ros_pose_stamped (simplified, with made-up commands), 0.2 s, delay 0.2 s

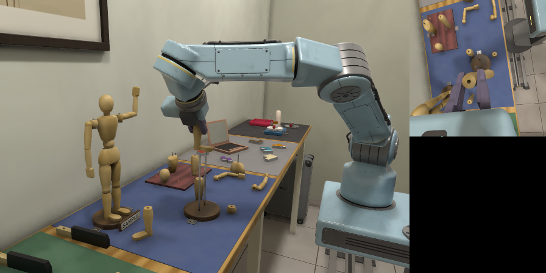R 463 358 1066, 2 -62 -79, -100 -2 0, 21. Base. Camera 159 1008 1223, 40 -88 -24, -91 -42 2
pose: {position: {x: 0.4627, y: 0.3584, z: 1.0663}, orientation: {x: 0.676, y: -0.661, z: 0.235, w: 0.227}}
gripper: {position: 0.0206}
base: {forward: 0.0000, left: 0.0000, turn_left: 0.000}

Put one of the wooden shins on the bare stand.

pose: {position: {x: 0.4609, y: 0.3648, z: 1.0649}, orientation: {x: 0.666, y: -0.671, z: 0.231, w: 0.229}}
gripper: {position: 0.0000}
base: {forward: 0.0000, left: 0.0002, turn_left: 0.000}
